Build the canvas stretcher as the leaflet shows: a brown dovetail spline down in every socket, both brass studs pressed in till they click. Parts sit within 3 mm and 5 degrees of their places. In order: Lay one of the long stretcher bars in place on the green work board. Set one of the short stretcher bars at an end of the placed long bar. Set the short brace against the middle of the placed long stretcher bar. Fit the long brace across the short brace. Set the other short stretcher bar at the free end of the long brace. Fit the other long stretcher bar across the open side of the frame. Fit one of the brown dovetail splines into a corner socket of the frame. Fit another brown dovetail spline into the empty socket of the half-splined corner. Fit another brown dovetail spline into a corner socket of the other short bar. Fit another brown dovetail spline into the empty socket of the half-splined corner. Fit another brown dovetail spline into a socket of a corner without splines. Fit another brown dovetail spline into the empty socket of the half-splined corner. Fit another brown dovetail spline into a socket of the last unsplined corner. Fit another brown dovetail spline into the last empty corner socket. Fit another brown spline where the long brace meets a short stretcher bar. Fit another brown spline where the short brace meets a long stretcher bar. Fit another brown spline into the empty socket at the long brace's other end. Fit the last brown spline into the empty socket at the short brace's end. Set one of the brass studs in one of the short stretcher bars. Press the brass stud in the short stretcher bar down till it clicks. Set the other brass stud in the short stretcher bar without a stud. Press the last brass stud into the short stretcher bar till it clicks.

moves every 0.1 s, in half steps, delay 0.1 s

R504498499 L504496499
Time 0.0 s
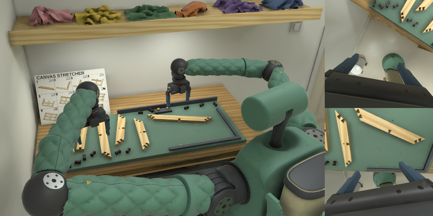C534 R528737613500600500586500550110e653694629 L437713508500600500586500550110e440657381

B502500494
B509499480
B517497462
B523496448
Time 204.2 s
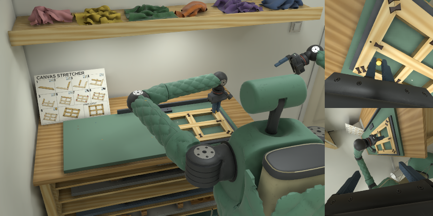C534 R666707644416550481551586503110e785712556 L589772646500600500414499450016e479716584

L542518486
L517512492
hold
hold
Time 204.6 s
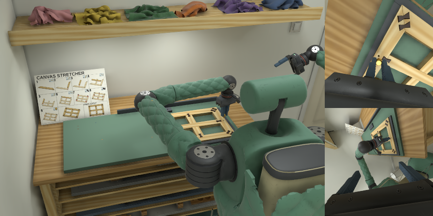C534 R666707644416550481551586503110e785712556 L599776644500600499413499450016e485719587

hold
L500506498
L501514496502500500500
L499518496
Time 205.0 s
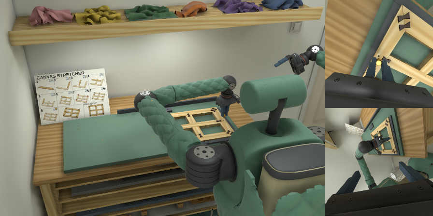C534 R666707644416550481551586503110e785712556 L599777643500600500413500450016e485720587

L499514496
L498508498
L498506498
L498504498
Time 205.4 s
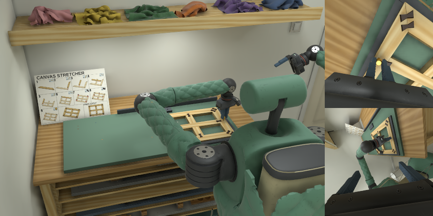C534 R666707644416550481551586503110e785712556 L599780643500600500414500450016e485722587

L499504496
L499502496
hold
hold
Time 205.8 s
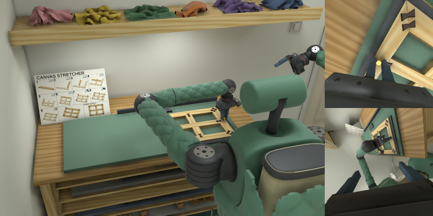C534 R666707644416550481551586503110e785712556 L599781643500600500414500450016e485722587

hold
L500500498
L500504498500500500511
hold
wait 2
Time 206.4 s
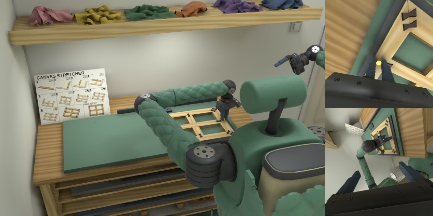C534 R666707644416550481551586503110e785712556 L599782643500600500413500450016e485723587

hold
hold
hold
hold
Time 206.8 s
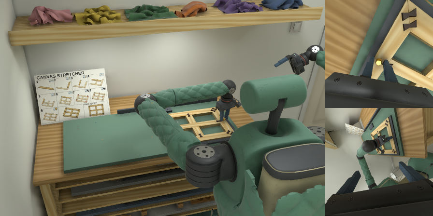C534 R666707644416550481551586503110e785712556 L599782643500600500414500450027e485723587

L498494498
L498484498
L498476498500500500473
L499480496
hold
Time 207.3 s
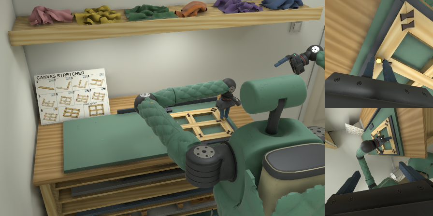C534 R666707644416550481551586503110e785712556 L599780643500600500413500450012e485722587

hold
hold
L500504498
L500510498
L498514498
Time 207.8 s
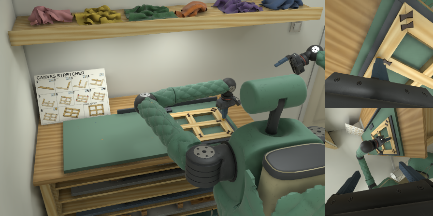C534 R666707644416550481551586503110e785712556 L599780643500600500413500450000e485722587

L498518498
L498526498
L498534498e511518504
L498534498
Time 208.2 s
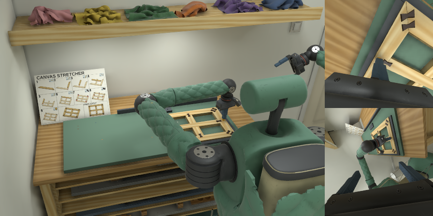C534 R666707643416550481551586503110e785712556 L599781643500600501413501450000e486723587

L498532498
L498516498
L498502498
L497498497
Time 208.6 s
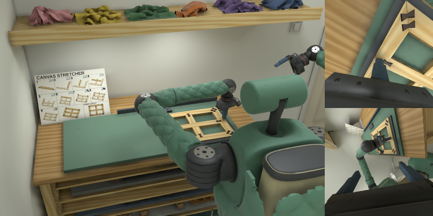C534 R666707644416550481551586503110e785712556 L599781643500600500413500450000e486722587

hold
hold
hold
hold
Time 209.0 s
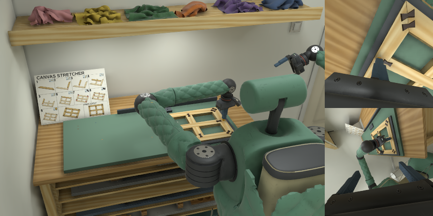C534 R666707644416550481551586503110e785712556 L599781643500600500413500450000e485722587

hold
L500468498
L496436499500500500540
L485408499500500500540e494456499
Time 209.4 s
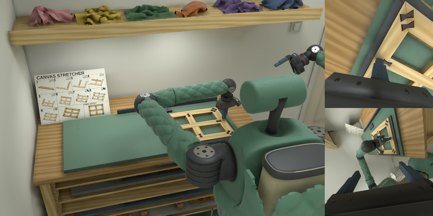C534 R666707644416550481551586503110e785712556 L599779643500600500413500450000e485721587

Re496506509 L469402497500500500540e484452493
L440404499500500500540e467456483
L420418500500500500540e453464474
Re496506509 L405432499500500500540e445474467
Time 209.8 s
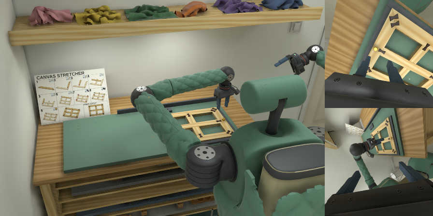C534 R666707644416550481551586503110e785712556 L593759644500600500413500450055e480710585

L404432501500500500534e447476465
L404432501e449478465
L406432501e450472462
L405434499
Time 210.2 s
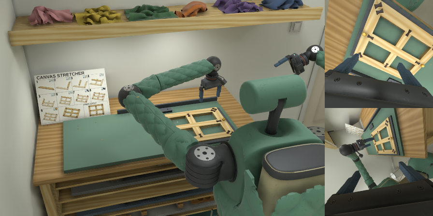C534 R666707644416550481551586503110e785712556 L572745644500600500413500450109e466704576

L402434500
L404432501
L412438500
L428450500e476482475
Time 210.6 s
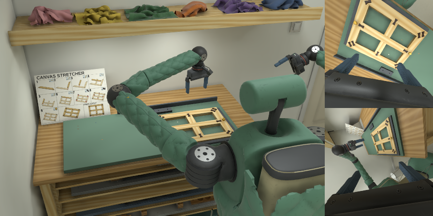C534 R666707644416550481551586503110e785712556 L550730645500600500413500450109e453698564

L451464499
L473480500
L489492498
hold
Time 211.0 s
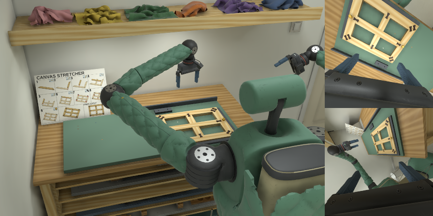C534 R666707644416550481551586503110e785712556 L542724645500600500413500450109e450695561

hold
hold
L499498496
hold
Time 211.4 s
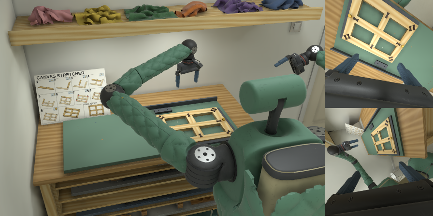C534 R666707644416550481551586503110e785712556 L541724645500600500413500450109e450695561

hold
hold
hold
hold
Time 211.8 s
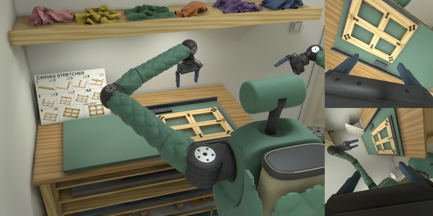C534 R666707644416550481551586503110e785712556 L541724645500600500413500450109e450695561

hold
hold
hold
hold
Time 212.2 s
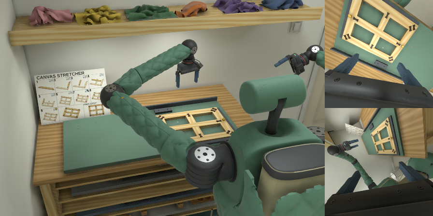C534 R666707644416550481551586503110e785712556 L541724645500600500413500450109e450695561

done
